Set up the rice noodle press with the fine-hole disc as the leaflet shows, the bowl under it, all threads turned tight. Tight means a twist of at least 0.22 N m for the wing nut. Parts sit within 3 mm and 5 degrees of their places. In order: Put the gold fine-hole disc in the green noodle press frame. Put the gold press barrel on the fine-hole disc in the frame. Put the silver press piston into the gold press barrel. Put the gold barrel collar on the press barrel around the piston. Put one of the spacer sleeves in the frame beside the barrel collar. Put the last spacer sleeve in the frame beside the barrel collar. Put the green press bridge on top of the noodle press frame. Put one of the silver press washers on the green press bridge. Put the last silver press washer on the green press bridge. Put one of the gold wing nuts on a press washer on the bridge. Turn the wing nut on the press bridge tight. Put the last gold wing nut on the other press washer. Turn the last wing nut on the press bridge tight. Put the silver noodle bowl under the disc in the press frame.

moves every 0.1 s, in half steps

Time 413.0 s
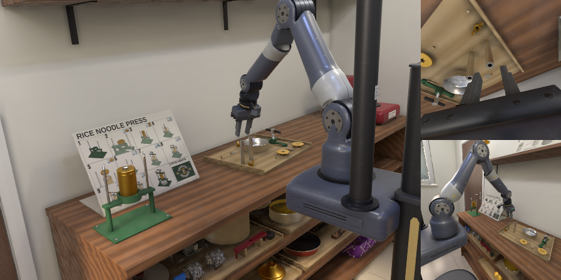C517 R525617635484594530412500453036e565502566

R495560509
R495564511
R497548509
R499532504
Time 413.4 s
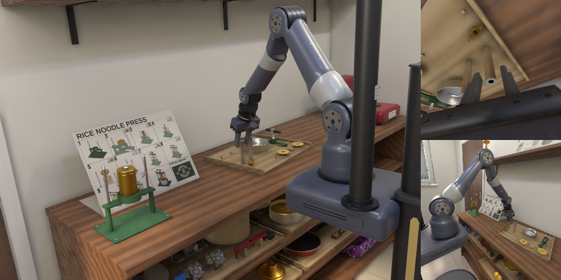C517 R524630637484594530412500453036e561509573

R499518501
R500508500
hold
hold
R501498499500500500472
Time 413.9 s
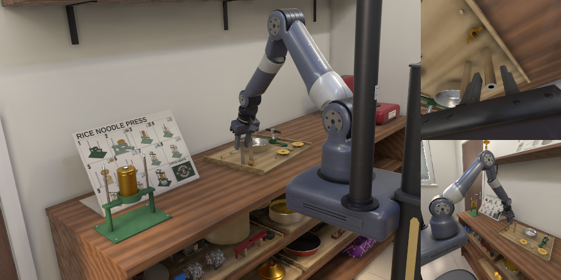C517 R523632637484594530412500453036e560511575

hold
hold
hold
hold
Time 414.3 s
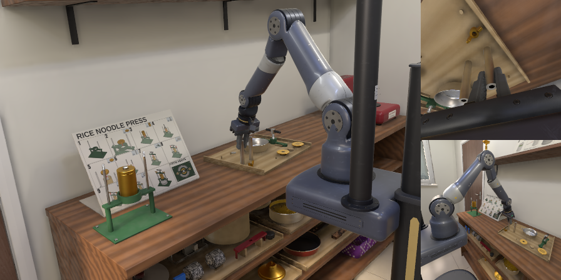C517 R523632637484594530412500453017e560511574

hold
R501494499500500500491
R501478499
R501456499
